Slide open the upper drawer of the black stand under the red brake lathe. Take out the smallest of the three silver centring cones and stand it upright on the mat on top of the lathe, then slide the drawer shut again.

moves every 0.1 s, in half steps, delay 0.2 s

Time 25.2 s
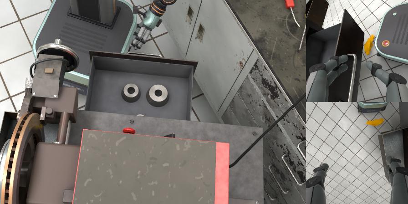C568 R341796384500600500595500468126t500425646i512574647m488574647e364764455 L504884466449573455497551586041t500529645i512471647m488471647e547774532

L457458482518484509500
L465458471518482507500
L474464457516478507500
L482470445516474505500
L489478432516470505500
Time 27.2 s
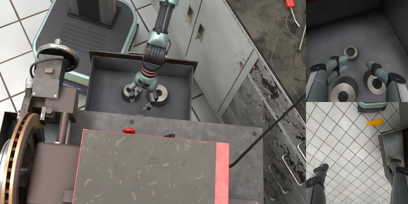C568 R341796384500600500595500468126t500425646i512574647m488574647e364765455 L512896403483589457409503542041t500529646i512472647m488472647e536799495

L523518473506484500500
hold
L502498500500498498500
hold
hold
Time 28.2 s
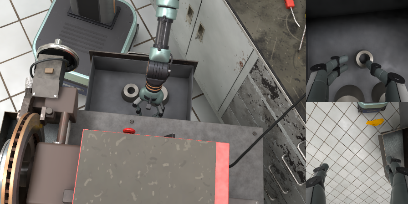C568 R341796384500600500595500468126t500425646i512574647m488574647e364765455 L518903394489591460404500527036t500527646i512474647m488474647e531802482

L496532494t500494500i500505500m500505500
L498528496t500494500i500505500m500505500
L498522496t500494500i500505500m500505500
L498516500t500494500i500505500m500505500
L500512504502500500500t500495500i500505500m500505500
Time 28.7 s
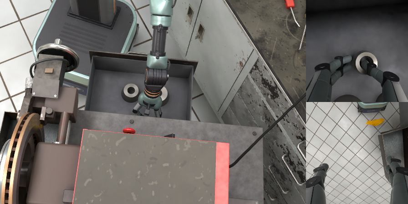C568 R341796384500600500595500468126t500425646i512574647m488574647e364765455 L517911392489591460404500527020t500517646i512481647m488481647e525804475

Lt500495500i500506500m500505500
Lt500501500i500506500m500501500
Li500506500
Li500506500
Lt500499500i500501500m500502500
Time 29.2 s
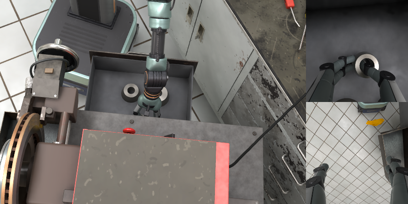C568 R341796384500600500595500468126t500425646i512574647m488574647e364765455 L517913392489591461404500526009t500513646i512489647m488484647e523804472

Lt500490496i500506497m500508497
Lt500482492i500512494m500514495
Lt500477488i500518491m500519492
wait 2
L502492508
L504478510
L504454512
L505432516
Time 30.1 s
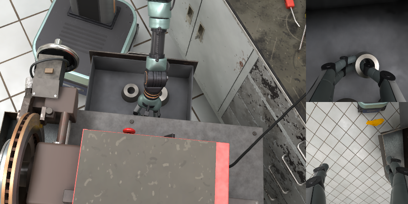C568 R341796384500600500595500468126t500425646i512574647m488574647e364765455 L517913392489592461404500527005t500511645i512491647m488486646e523804473

L507416528
L509408534
L507422530
L503442522
L500468512
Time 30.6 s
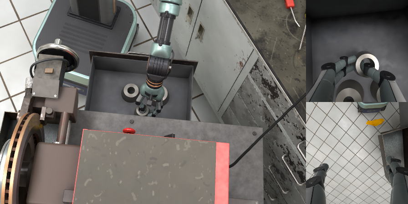C568 R341796384500600500595500468126t500425646i512574647m488574647e364765455 L519896398490592461404501526005t500511645i512491646m488487646e536800487

L500486506
hold
L500496500
L498494502
L496478500
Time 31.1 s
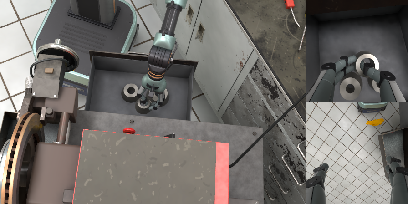C568 R341796384500600500595500468126t500425646i512574647m488574647e364765455 L520889401490591461404500527005t500511645i512491646m488487646e542796491

L494456500
L490428496
L486410495500502500500
L482396491
L480386489500502502500
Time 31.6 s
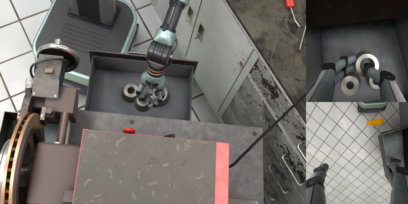C568 R341796384500600500595500468126t500425646i512574647m488574647e364765455 L518879400490591461404500527005t500511645i512491646m488487646e546794492

L479382485500502502500
L479384481
L479386471500502500500
L481390465
L482388457500502500500
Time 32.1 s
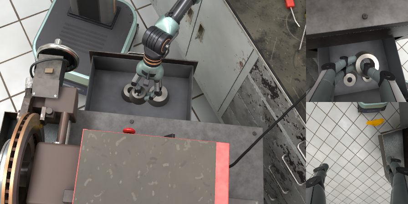C568 R341796384500600500595500468126t500425646i512574647m488574647e364765455 L513851396489591461404500528005t500511645i512491646m488487646e561780485

L486392452
L490392448
L494396450
L498392448
L504392448
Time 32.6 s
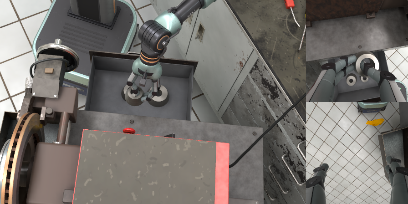C568 R341796384500600500595500468126t500425646i512574647m488574647e364765455 L510824383489592462404501529005t500511645i512491646m488487646e568765467

L508394452
L510390452
L514392453
L518392451
L520394453498500500500
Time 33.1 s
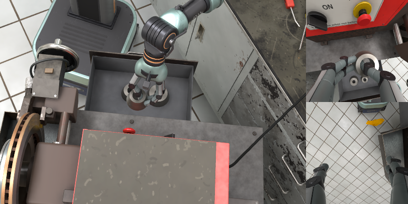C568 R341796384500600500595500468126t500425646i512574647m488574647e364765455 L512797369489592462404500529005t500511645i512491646m488487646e567759455

L522394451496500502500
L522400445
L522406437496500502500
L513418427496498502500
L505436420
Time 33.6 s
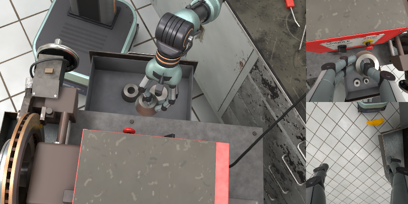C568 R341796384500600500595500468126t500425646i512574647m488574647e364765455 L518771355487591461404499530005t500511645i512491646m488487646e556762440

L493458408498498500500
L480476399498496500500
L470498401500496498500
L467512409500496496500
L467526423500496496500
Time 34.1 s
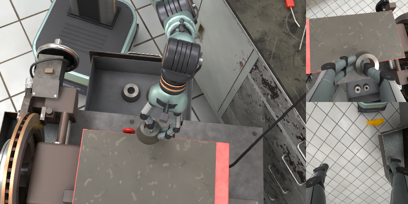C568 R341796383500600500595500468126t500425646i512574647m488574647e364765455 L517760331486591460404498528005t500511645i512491646m488487646e531758418

L476536443
L487540462498498498500
L495538480
L500528492
L500520500
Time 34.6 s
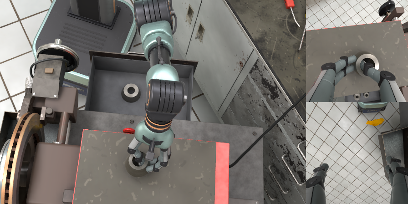C568 R341796384500600500595500468126t500425646i512574647m488574647e364765455 L511770314489592461404500526005t500511645i512491646m488487646e515749410

L498510504
L498504504
hold
Lm500515493
hold
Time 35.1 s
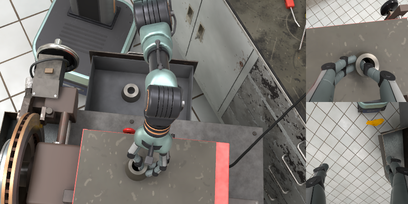C568 R341796384500600500595500468126t500425646i512574647m488574647e364765455 L511774313489591460403500526005t500511645i512491646m488487646e514751410

hold
L500502504t500489495i500509496m500508497
L500500504t500501500i500501500m500500501
L500498504t500502500i500499500m500499500
L500496504t500503500i500497500m500497500
L500486506t500503500i500496500m500496500
L502476508t500508500i500490500m500492500
L502464508t500516500i500484500m500486500
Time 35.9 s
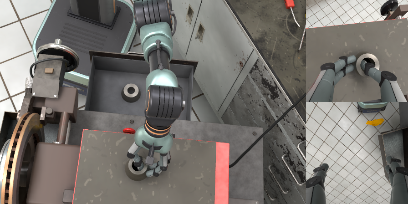C568 R341796384500600500595500468126t500425646i512574647m488574647e364765455 L511774313489591461403500526010t500514645i512489647m488485646e515751410

L502458510t500513500m500489500
L499456520498504500500
L493462536498508500500
L482474561494516502500
L471482579492524502500
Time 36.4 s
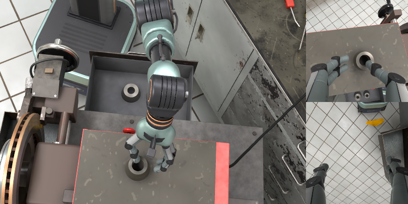C568 R341796384500600500595500468126t500425646i512574647m488574647e364765455 L512765316488591460404500528039t500529646i512473647m488472646e515749410

L463498591490530502500
L456512600488536502500
L454530602488540504500
L452540598488540504500
L453550588488540504500
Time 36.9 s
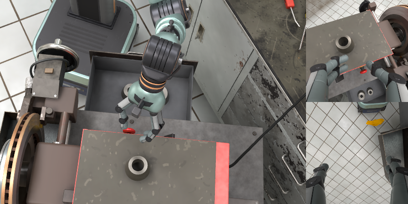C568 R341796384500600500595500468126t500425646i512574647m488574647e364765455 L502764337477587456414503550040t500529645i512472647m488472646e527764419

L455562578488540504500
L459574570488538506500
L462586561486538507500
L472596551486538507500
L482604545484538509500
